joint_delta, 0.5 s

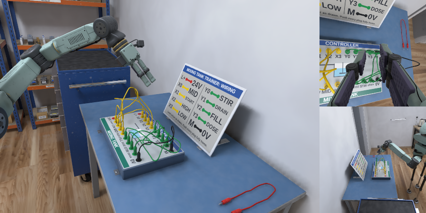R joints -47 107 61 103 73 73 -52, 738 -189 307, 38 -52 -76, -33 -85 42, 25. Torso joints 581. Base. Camera 210 -746 560, 67 61 -43, 69 -72 6

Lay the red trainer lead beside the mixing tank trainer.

R500500500500500500500500 B515409502
